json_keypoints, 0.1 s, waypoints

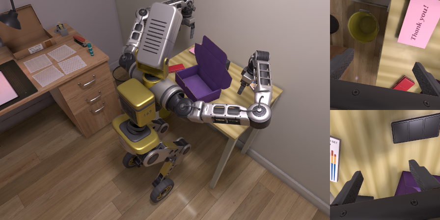R 427 -280 136, 5 13 -99, -99 -13 -6, 86. L 548 292 144, -1 0 -100, 0 -100 0, 110. Base. Camera -413 -624 940, 41 48 -77, 76 -65 -1
{"right": {"points": [421.1, -295.2, 254.6, 479.4, -273.2, 139.1, 374.5, -286.7, 132.2]}, "left": {"points": [548.7, 291.9, 264.4, 547.9, 227.1, 144.3, 547.8, 357.1, 144.5]}, "base": [0.0, 0.0, 0.000]}

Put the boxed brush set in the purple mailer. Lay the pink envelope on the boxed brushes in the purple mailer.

{"right": {"points": [492.5, -281.6, 237.1, 552.8, -270.2, 121.2, 447.5, -258.9, 116.0]}, "left": {"points": [594.3, 239.2, 237.9, 595.0, 173.0, 118.5, 594.5, 303.0, 117.3]}, "base": [-0.1, 0.0, 0.000]}
